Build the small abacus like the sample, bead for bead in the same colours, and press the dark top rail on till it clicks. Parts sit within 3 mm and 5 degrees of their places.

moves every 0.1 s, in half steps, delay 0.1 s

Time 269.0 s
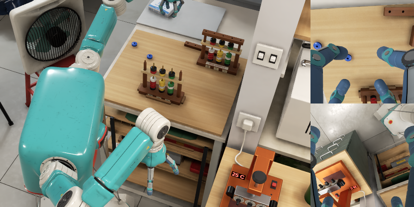C549 R504786435501600500505500600126t500427623i572500623m500572623r428500623e458768392 L528838684500600500593500536055t500534623i533500623m500466623r467500623e464803653

B529500500
B541500500
B550500500
B556500500
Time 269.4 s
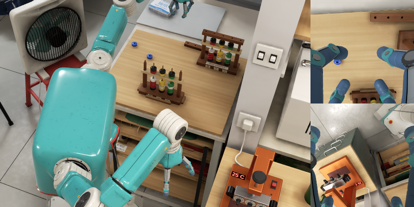C549 R519786434501600500505500600126t500427623i572500623m500572623r428500623e469768391 L542838683500600500593500536055t500534623i533500623m500466623r467500623e476803653

B556500500
B551500500
L496496499 B542500500
B529500500
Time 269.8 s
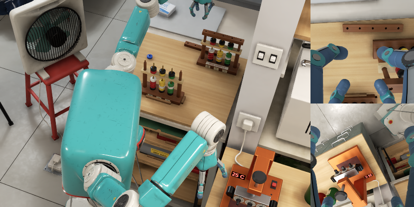C549 R542786433500600500505500600126t500427623i572500623m500572623r428500623e492768390 L565838682500600500593500536055t500534623i533500623m500466623r467500623e499803651

B514500500
hold
hold
hold
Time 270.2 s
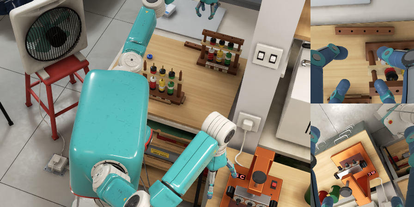C549 R546786432501600500505500600126t500427623i572500623m500572623r428500623e500768390 L569838682500600500593500536055t500534623i533500623m500466623r467500623e506803651

hold
hold
hold
L498518498
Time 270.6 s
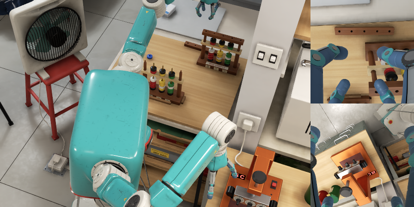C549 R547786432501600500505500600126t500427623i572500623m500572623r428500623e500768390 L570838682500600500593500536055t500534623i533500623m500466623r467500623e507803651

L499542496
L496562498
L495572495
L497572494
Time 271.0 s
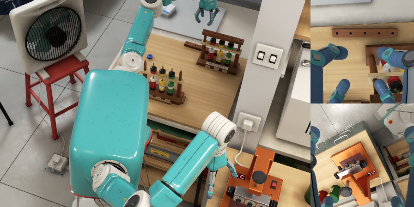C549 R547786432501600500505500600126t500427623i572500623m500572623r428500623e500768390 L569848681500600500593500536055t500534623i533500623m500466623r467500623e504804652

L497564496
L499550496
L497534496
L498516498
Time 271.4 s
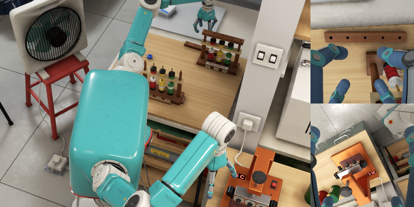C549 R547786432501600500505500600126t500427623i572500623m500572623r428500623e500768390 L569861680500600500593500536055t500534623i533500623m500466623r467500623e501806653

hold
hold
hold
hold
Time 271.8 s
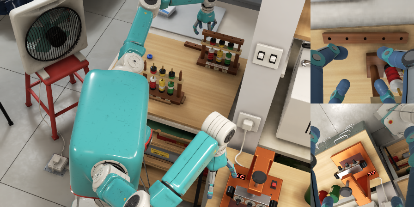C549 R547786432501600500505500600126t500427623i572500623m500572623r428500623e500768390 L569863680500600500593500536055t500534623i533500623m500466623r467500623e501806653

hold
L500496500
hold
hold
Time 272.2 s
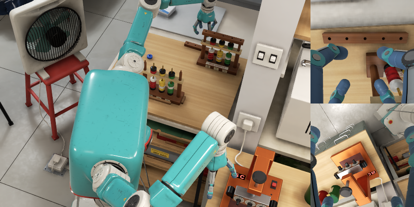C549 R547786432501600500505500600126t500427623i572500623m500572623r428500623e500768390 L569863680500600500593500536055t500534623i533500623m500466623r467500623e501806653

hold
L500516502
L501538504
L501558506
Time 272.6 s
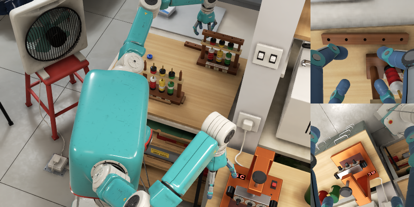C549 R547786432501600500505500600126t500427623i572500623m500572623r428500623e500768390 L569865680500600500593500536055t500534623i533500623m500466623r467500623e501807653

L501570506
L501574506
L501570504502500498500
L499560504
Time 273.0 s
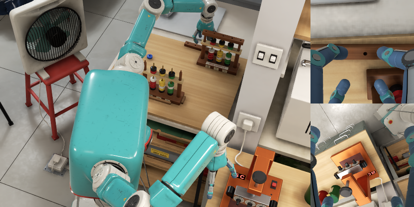C549 R547786432501600500505500600126t500427623i572500623m500572623r428500623e500768390 L570881681500600500593500536055t500534623i533500623m500466623r467500623e504811654

L498548502
L500530502
L500518500
hold
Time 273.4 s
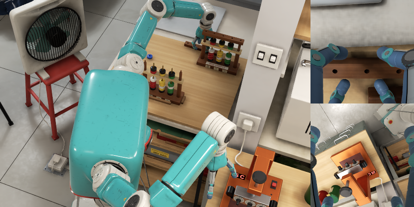C549 R547786432501600500505500600126t500427623i572500623m500572623r428500623e500768390 L570890682500600500593499536055t500534623i533500623m500466623r467500623e506815654

L498500500
hold
hold
L498498500t500496500i495500500m500504500r503500501
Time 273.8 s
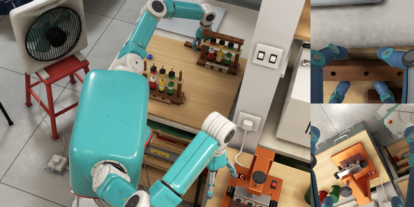C549 R547786432501600500505500600126t500427623i572500623m500572623r428500623e500768390 L570891682500600500593499536055t500534623i533500623m500466623r467500623e506815654

L498500502500500502500t500495500m500505500r504500501
Lt500495500i494500500m500505500r504500500
Lt500495500i494500500m500505500r506500500
L500498500t500495500i494500500m500505500r506500500
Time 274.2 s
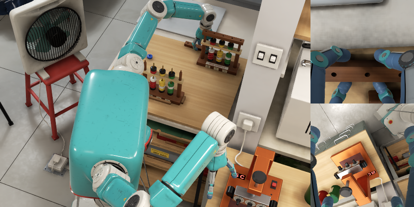C549 R547786432501600500505500600126t500427623i572500623m500572623r428500623e500768390 L570892682499600500593500536046t500529623i528500623m500470623r470500623e506816654

Lt500495500i494500500m500505500
Lt500495500i494500500m500505500r506500500
Lt500495500i499500500m500503500r501500500
Lt500497499i495500498m500505498r505500498
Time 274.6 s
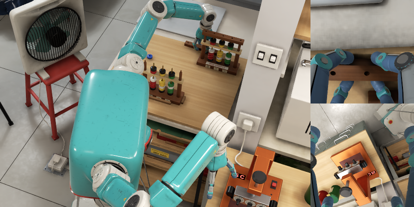C549 R547786432501600500505500600126t500427623i572500623m500572623r428500623e500768390 L570892682499600500593500536036t500524623i524500624m500474624r474500624e506816654

L498496500t500492496i486500494m500514494r514500494
L498486500t500486493i478500489m500522490r523500489
L498472500t500484492i476500487m500523488r524500488
L500454498t500485493i477500488m500522489r523500489
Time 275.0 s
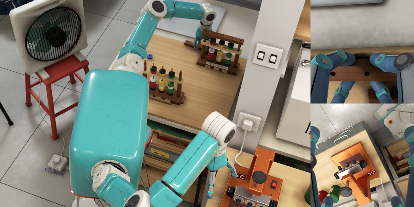C549 R547786432501600500505500600126t500427623i572500623m500572623r428500623e500768390 L570890682499600500593500536032t500522623i522500623m500477623r477500623e506815654

L501436496
L499416496i478500489
L497400496
L497392492498500500500
